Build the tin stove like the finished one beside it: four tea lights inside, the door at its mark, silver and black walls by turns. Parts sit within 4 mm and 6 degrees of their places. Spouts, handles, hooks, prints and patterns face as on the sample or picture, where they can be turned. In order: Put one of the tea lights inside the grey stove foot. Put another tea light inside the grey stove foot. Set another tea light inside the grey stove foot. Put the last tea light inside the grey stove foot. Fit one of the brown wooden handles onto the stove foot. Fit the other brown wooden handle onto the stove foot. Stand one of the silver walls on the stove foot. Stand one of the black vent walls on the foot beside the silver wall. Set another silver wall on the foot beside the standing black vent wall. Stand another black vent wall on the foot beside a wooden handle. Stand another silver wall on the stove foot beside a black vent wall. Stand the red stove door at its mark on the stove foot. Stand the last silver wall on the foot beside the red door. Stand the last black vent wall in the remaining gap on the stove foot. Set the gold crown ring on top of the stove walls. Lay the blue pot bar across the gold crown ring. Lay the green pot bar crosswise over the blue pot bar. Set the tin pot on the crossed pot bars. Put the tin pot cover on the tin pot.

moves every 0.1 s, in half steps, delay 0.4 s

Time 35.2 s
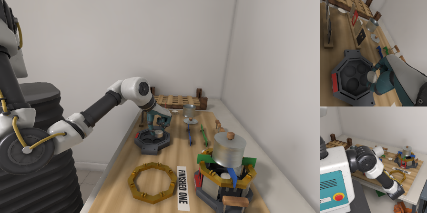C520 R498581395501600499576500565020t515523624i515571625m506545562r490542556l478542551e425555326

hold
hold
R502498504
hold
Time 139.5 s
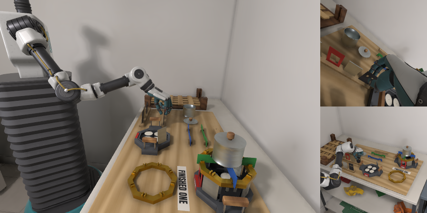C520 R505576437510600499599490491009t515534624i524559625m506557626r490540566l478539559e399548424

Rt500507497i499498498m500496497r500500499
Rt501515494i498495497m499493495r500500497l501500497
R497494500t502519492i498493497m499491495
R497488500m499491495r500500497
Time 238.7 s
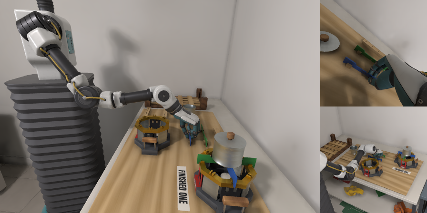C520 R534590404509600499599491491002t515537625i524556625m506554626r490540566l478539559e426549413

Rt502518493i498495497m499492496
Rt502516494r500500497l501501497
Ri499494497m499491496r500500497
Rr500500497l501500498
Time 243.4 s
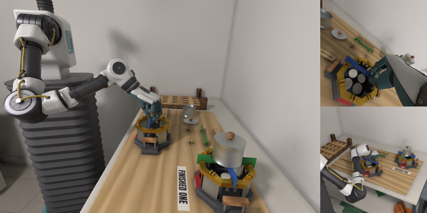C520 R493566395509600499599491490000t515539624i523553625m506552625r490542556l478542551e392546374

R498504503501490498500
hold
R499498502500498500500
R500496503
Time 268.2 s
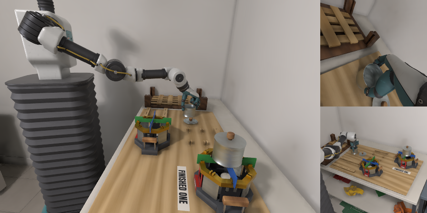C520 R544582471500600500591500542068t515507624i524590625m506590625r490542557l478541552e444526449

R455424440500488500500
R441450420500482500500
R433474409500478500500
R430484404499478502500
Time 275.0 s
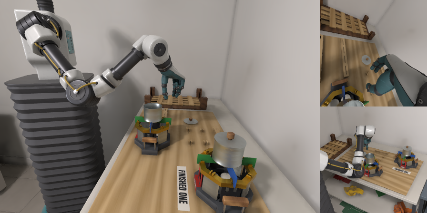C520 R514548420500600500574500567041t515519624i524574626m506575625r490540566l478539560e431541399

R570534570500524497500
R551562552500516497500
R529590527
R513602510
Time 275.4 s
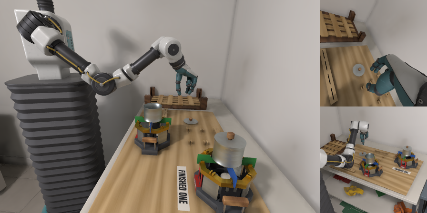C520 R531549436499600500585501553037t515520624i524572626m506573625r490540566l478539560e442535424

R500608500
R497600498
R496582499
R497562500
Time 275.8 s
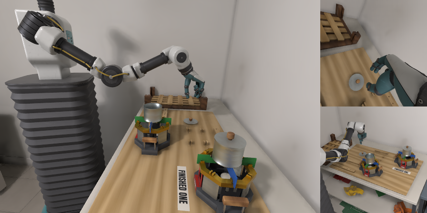C520 R543559447499600501591501542037t515521624i524572626m506573625r490540566l478539560e445530435

R497536500
hold
hold
hold
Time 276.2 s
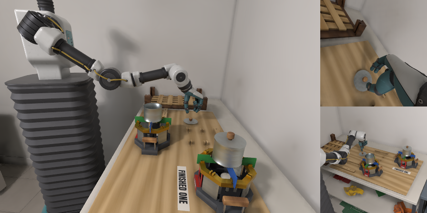C520 R543579447499600500591500542037t515521624i524572626m506573625r490540566l478539560e443534435

hold
hold
hold
hold
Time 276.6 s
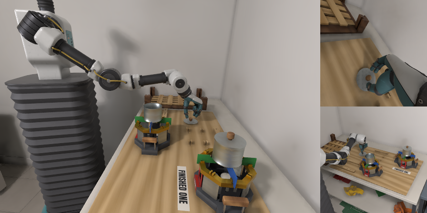C520 R543584447500600500591500542037t515521624i524572626m506573625r490540566l478539560e442534435

hold
R496504502
R495514504
R495522504
R498520503
R498512503
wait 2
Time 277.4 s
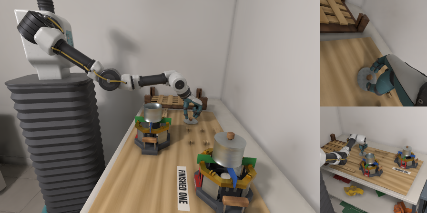C520 R543586447500600500591500542037t515521624i524572626m506573625r490540566l478539560e442534435

R497494500
hold
Rt500505500i500494500m500495500
hold
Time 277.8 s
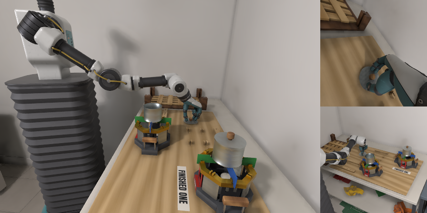C520 R543589447500600500591500542037t515521624i524572626m506573625r490540566l478539560e442534435

Rt500505500i500494500m500495500
Rt500505500i500494500m500495500
Rt500504500i500494500m500495500
Rt500505500i500494500m500495500
Rt500505500i500494500m500495500
Rt500505500i500494500m500495500
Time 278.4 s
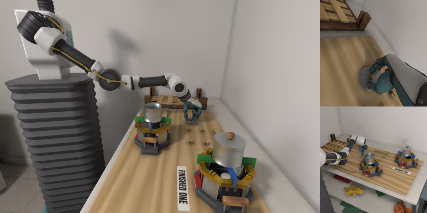C520 R543588447500600500591500542026t515526624i524566626m506568625r490540566l478539560e442534435

Rt500503500i500493500m500495500
Rt500500499i500499499m500497500
Rt501508498i499495498m500497498l501501499
Rt501516495i498493497m500495497r500500497l501500497
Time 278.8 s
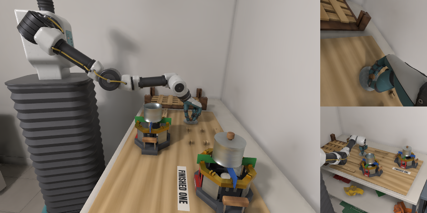C520 R543588447500600500591500542014t515531625i524559626m506562626r490540566l478539560e442534435

Rt502520493i498491496m500493496l501500497
Rt502516495i498492497m500494497r500500497l501500497
Rr500500497l501500497
Rt502514496m499493497
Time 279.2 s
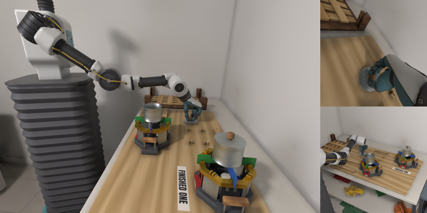C520 R543588447500600500591500542011t515531625i524556626m506558626r490540566l479539560e442534435

Rr500500497l500500498
hold
Rt502515495r500501497l500501498
hold
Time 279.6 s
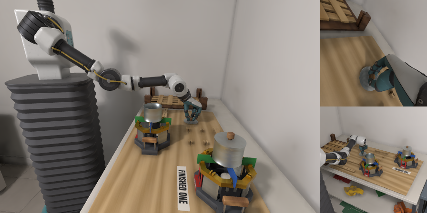C520 R543588447500600500591500542009t515533624i525556626m507559625r490540562l479539556e442534435

hold
Rt502516495i498491497m500492497r500501498l500501499
hold
Rm500492496r500501499l500501499
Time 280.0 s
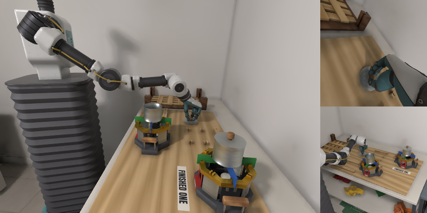C520 R543588447500600500591500542009t515534624i524556626m506559625r490540559l479540553e442534435

R497486500t502517494r499501499l500501499
R497464500
R499434502
R498408503
R498388503
R497380500
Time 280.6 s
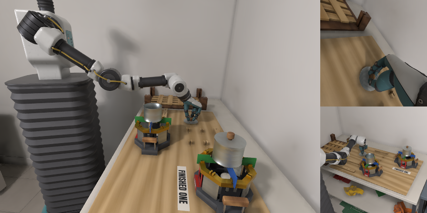C520 R543588447500600500591500542009t515534624i525556626m506559625r490542556l478541551e442534435

R490382493
R479390481500498500500
R463412469499488502500
R448438456499474502500
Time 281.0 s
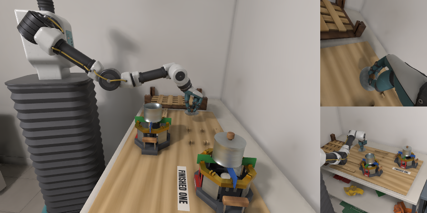C520 R543573447500600500591500542009t515534624i525556626m506559625r490542556l478542551e442534435

R434466442500464500500
R422480428500460500500
R414486422502460501500
R411486419500460503500
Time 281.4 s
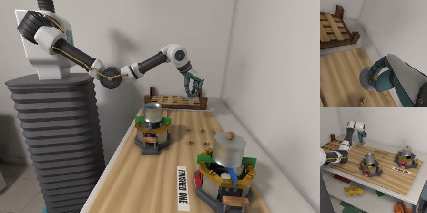C520 R539552444500600500590500544009t515534624i525556626m506559625r490542556l478542551e444532433

R412488421500460503500
R413488419500460500500
R413488419502460501500t503516494i497491496r500501500
R411486419502460501500
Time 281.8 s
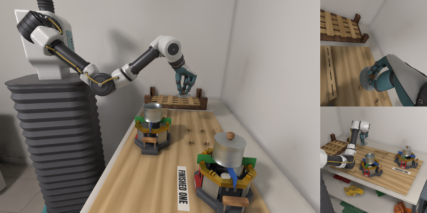C520 R526547431501600500576500565009t515534624i525556626m506559625r490542556l478542551e439537416

R417486427502462501500
R426488436502466501500
R445498453502474501500
R466512469502484501500
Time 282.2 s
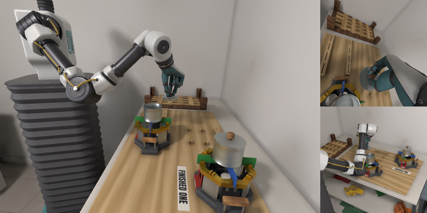C520 R507545413501600499554500584009t515534624i524556626m506559625r490542556l478542551e426535383

R482518487
R494512495
hold
hold
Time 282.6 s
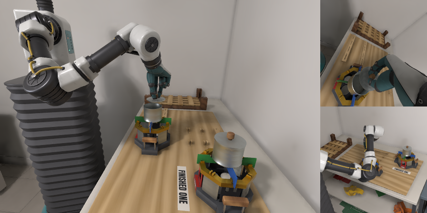C520 R495544402501600499537500593009t515534624i524556625m506559625r490543556l478542551e417526367

hold
R499498504503502502500
R500500507
R498500506503502502500
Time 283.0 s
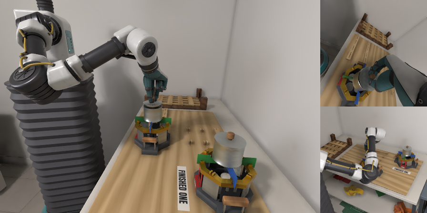C520 R493547400500600500534500594009t515534624i524556625m506559625r490543556l478542551e413524363

hold
hold
hold
R500508500501498498500
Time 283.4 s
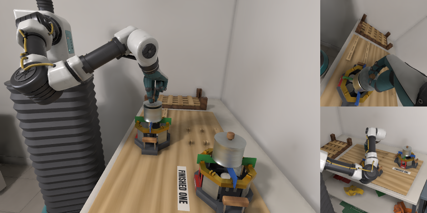C520 R493547401499600502535499594009t515534624i524556625m506559625r490543556l478542551e414524364

R501518498
R500518500501498498500
hold
hold
hold
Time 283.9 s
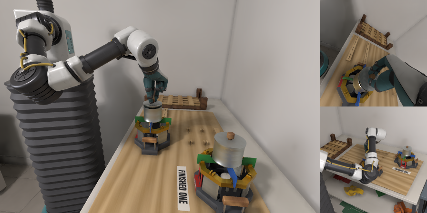C520 R493548400499600502535498594009t515534624i524556625m506559625r490543556l478542551e413525364

Rt501512497i498493498m499494498
Rt500504499i499498499m500498499
Rt500499500i500501500m500501500
Rt500497500i500503500m501503500
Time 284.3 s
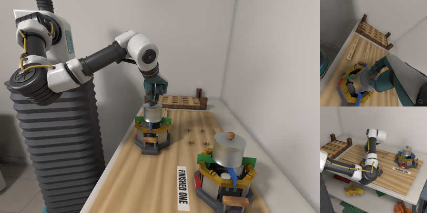C520 R493550400500600503534497594009t515534624i524556625m506559625r490543556l478542551e413525364

Rt500495500i500505500m500505500
Rt500491500i500513500m500510500r500499502l500498504
Rt500490500i500511500m500508500r500498506l500499503
Rt500490500i500506500m500504500r500499504l501498506
Rt500493500l501500503
Rr500500502l500500503
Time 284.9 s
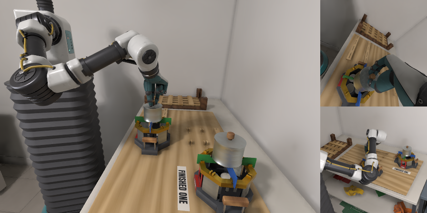C520 R493550400500600503534497594015t515531624i524559626m506562625r490543556l478542551e413525364

Rt500498501l500500502
Rt500502501r500499505l501499503
R499494502t500506500i499497500m500498500r500499503l501499502
R499480502t501513498i499494499m500495499r500500499l501500498
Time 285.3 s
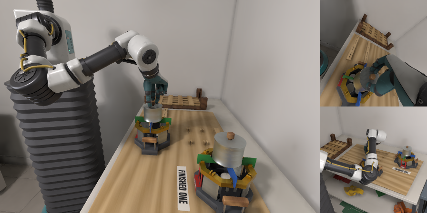C520 R493550400500600503534497594034t515520624i524569626m506569625r490541561l478540557e413525364

R498464499t501517496i499492498m500492498
R492454484t499499501i500503500m500502501r500500502l500500501
R485456463t499493502r500500502l500500502
R478460440r500500502
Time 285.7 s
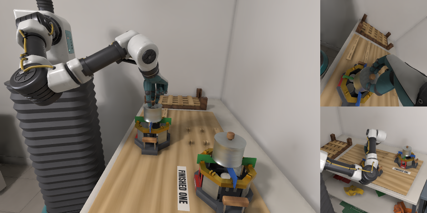C520 R493550400499600503534497594029t515523624i524567626m506568625r490540565l479539559e413525364

R472466431m500502500r500500501
R474472438
R481478455
R491488478
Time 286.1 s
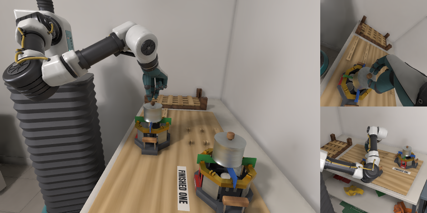C520 R492543397500600503534498594024t515528624i523567625m506567625r490540565l479539559e412519359

hold
R499498502
hold
hold
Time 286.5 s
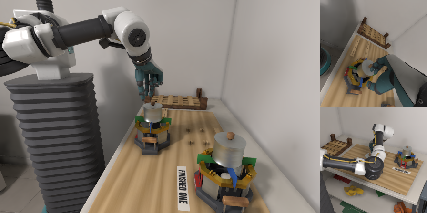C520 R488538385500600503534497594029t515525625i523569625m506569625r490540566l479539559e405501349

hold
hold
hold
hold
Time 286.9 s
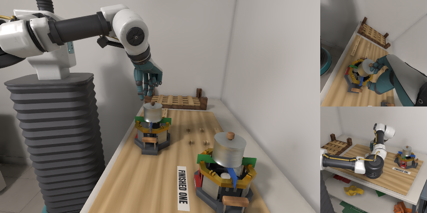C520 R487538384500600503534497594029t515525625i523569625m506569625r490540566l479539559e404498349

hold
hold
hold
hold
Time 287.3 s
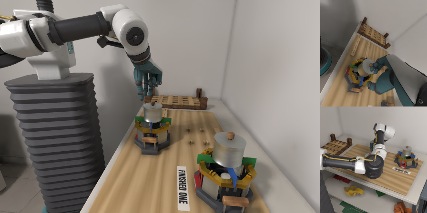C520 R487538384500600503534497594029t515525625i523569625m506569625r490540566l479539559e404499349

hold
hold
hold
hold
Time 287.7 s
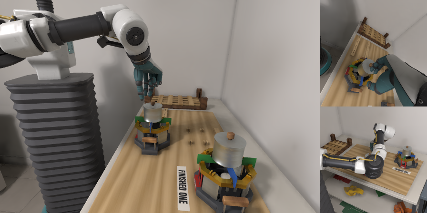C520 R487538384500600503534497594029t515525625i523569625m506569625r490540566l479539559e404499349

done
